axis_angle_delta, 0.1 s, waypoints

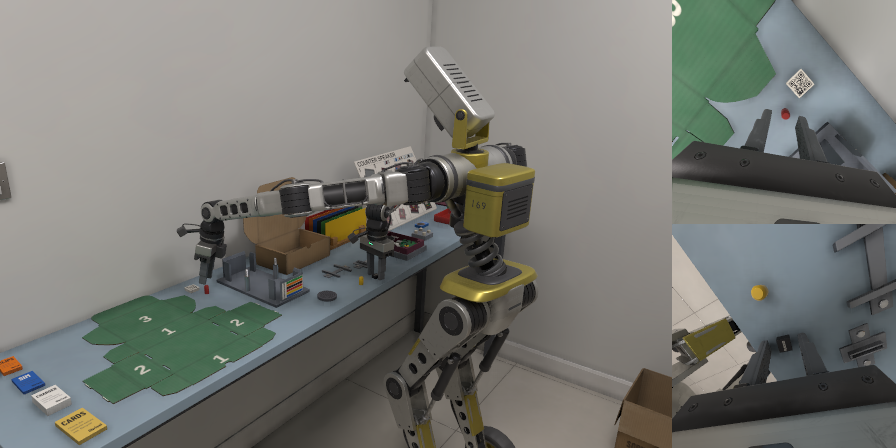R 267 130 16, 0 0 -100, 100 -3 0, 39. L 501 600 55, 15 13 -98, 66 -75 0, 35. Base. Camera -900 1265 727, 73 -61 -32, -64 -77 0

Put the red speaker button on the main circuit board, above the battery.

right rotation: -0.01 0.00 -1.00 0.5; gripper: 0.0
left position: 0.0 0.0 0.0; rotation: -0.15 0.30 -0.94 0.9
base: 0.0 0.0 0.0
